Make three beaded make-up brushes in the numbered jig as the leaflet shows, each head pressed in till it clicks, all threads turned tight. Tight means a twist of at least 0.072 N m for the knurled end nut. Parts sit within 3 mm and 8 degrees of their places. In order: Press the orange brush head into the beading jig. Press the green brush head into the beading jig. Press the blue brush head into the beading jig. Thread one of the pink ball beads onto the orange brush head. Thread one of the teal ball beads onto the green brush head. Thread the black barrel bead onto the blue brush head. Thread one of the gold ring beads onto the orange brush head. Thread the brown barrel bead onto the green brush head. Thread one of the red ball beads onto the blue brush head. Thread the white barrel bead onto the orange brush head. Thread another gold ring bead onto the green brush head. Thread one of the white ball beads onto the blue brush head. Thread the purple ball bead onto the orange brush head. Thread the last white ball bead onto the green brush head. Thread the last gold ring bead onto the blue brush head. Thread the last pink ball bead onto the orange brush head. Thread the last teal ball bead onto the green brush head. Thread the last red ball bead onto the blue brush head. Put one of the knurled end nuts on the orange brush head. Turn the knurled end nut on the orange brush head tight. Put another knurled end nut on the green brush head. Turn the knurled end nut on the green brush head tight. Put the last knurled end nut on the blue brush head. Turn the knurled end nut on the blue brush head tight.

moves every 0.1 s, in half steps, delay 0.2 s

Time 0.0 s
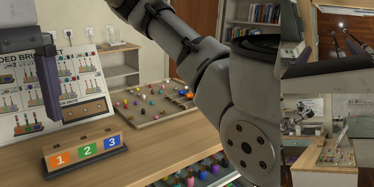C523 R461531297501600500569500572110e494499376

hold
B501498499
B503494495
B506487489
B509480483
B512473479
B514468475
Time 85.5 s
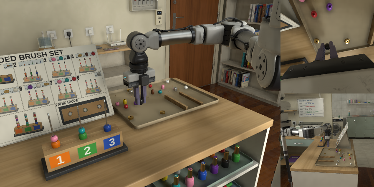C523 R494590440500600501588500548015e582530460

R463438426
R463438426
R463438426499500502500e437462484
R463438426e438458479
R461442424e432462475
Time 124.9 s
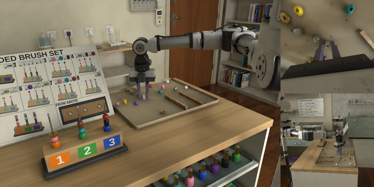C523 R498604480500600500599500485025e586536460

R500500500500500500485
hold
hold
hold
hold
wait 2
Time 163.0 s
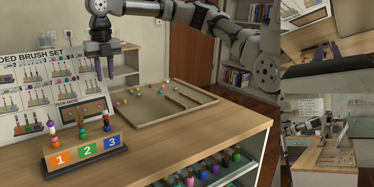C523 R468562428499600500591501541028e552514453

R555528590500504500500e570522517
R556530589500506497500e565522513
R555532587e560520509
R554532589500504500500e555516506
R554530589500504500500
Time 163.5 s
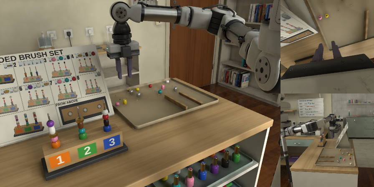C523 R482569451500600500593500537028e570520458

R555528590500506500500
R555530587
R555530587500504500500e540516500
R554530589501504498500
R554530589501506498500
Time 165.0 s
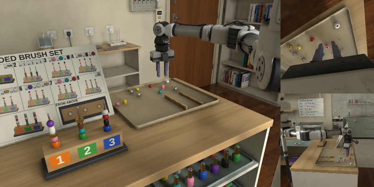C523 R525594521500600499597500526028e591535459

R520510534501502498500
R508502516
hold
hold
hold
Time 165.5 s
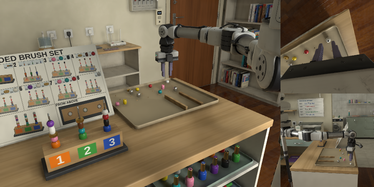C523 R531597532500600500597500524028e585536460

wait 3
R502514501
R506528502
R504540501
R503540500
R500528500
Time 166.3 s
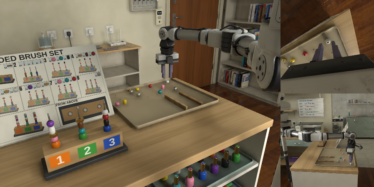C523 R532601532500600500597500524028e586538460

R500514500
hold
hold
R500500500500500500485
hold
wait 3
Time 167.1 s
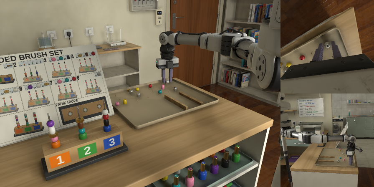C523 R532606532500600500597500524028e586541460

hold
hold
hold
R500482500
R498464496
R488446476
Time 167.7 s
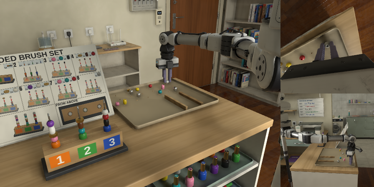C523 R532606532500600500597500524018e586541460

R476438452e529464494
R462446430e535462493
R456464415
R450472406
R448472405
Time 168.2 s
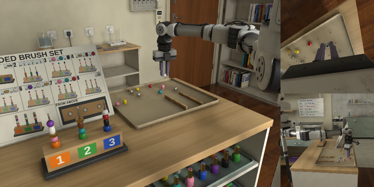C523 R526592521500600501597500524018e591534459

R448472405e507482498
R448474405e501482498
R448472405500500500500e493480500
R447472404e487484501
R448472405e479484502
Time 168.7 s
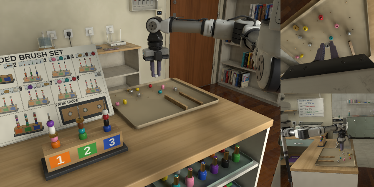C523 R513585496500600500597500524018e595530458

R447472406e473484503
R447472406e466482502
R450472406e462480502
R450472406e457480501
R449470408500500500500e453480500
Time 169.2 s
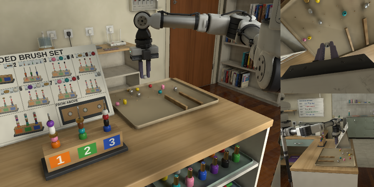C523 R499577471500600500597500524018e589525459

R448472405e447480498
R447472407e444478496
R447470407e438480494
R449470408e437478491
R450472406e432478487
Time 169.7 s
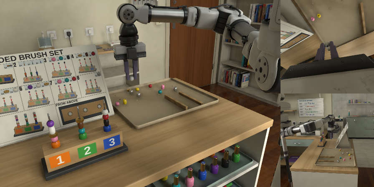C523 R486569446500600500597500524018e576519458

R448472405e430476483
R447474404e424478479
R446478405500500503500e425478474
R447484404
R448488405
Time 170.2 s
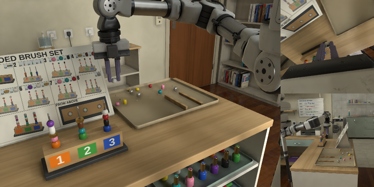C523 R474562424501600500597499524018e558513454

R447492404
R446494405e420488456
R450496409e427486454
R456498418
R466502438
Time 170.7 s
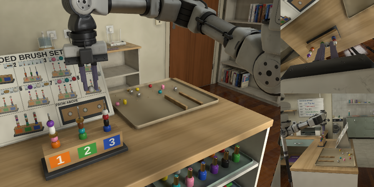C523 R459559396501600500597499524018e537510444

R478502462
R490500483
hold
hold
hold
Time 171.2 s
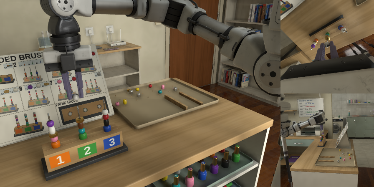C523 R453559384500600500597500524018e526509437

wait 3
R500510497
R500520497
R500528497
R500530500
R500536500
R502542501e501514506
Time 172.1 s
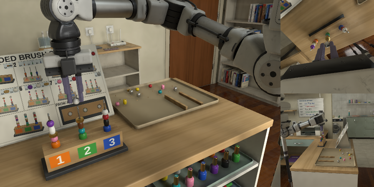C523 R453563384500600500597500524018e525511437

R502546501
R499538502
R498522499
hold
hold
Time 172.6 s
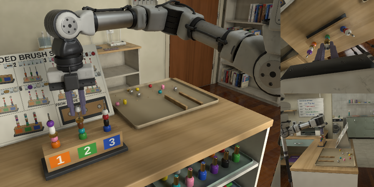C523 R453572384501600500597499524018e525515438

hold
R500502500500500500510
hold
hold
hold
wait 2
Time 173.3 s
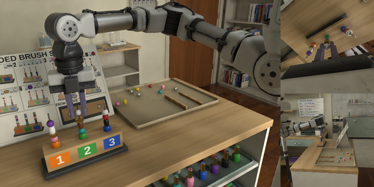C523 R453573384501600500597499524020e525515438

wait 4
R500482500
R502462501
R511440515
R524432535500498500500e537466514
R542452561500496500500e559474531
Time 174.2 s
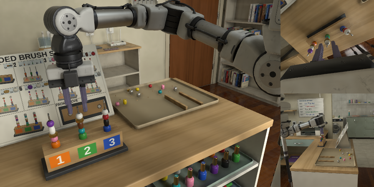C523 R453568384500600500597500524028e525514438

R554480582500494500500e576496546
R556502596500494500500e582508548
R551510600500494497503
R544516599500494497500
R537522602501492498500
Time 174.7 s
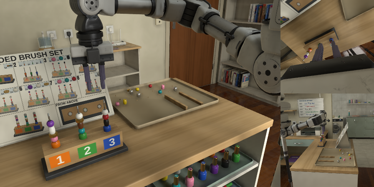C523 R465560403499600500596501528028e541510447

R530528604501494498500e563522526
R523532604500494500500e552524521
R516536603500494500500e543526516
R513538604500494500500e535526513
R511540603500494500500e529526511
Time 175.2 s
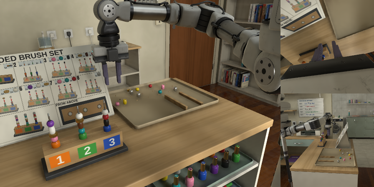C523 R472566428500600500594500533031e558516455

R511540603500494500500e523526509
R510540602500494500500e517526507
R510538604501494498500
R511538603500494500500
R511540603502494501500
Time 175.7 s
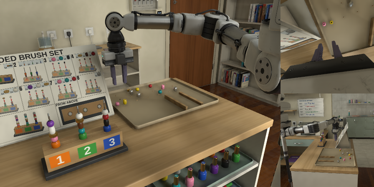C523 R475577455500600499592500538031e565524458

R510540602502494501500e496518502
R509538603500494500500
R509536603500494500500
R510538602502494501500
R509536596502494501500
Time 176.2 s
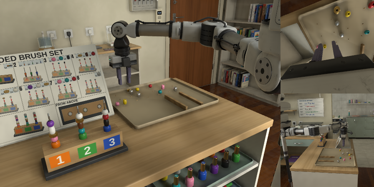C523 R478587482500600499590500544031e565530459

R506532586502496501500
R503522564502496501500e469508492
R500514540
R500506517
R499502504
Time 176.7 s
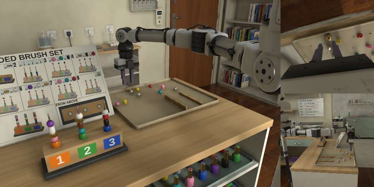C523 R480597505500600499588500548031e557536457

hold
hold
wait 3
R502516501
R503532502
R503544502
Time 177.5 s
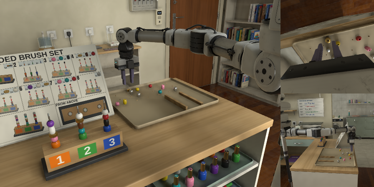C523 R480598508500600500588500548031e555536457

R502544501
R500532500
R500514500
hold
hold
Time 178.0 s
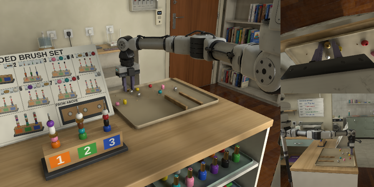C523 R481607508500600500588500548031e555541457

R500500500500500500485
hold
hold
hold
hold
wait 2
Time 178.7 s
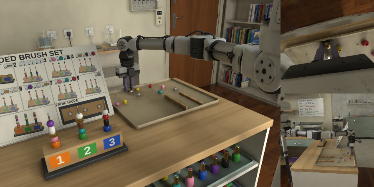C523 R481607508500600500588500548021e555541457

hold
R500484500
R501466496
R499444477
R494434454e525456506
R492440427
R492454410
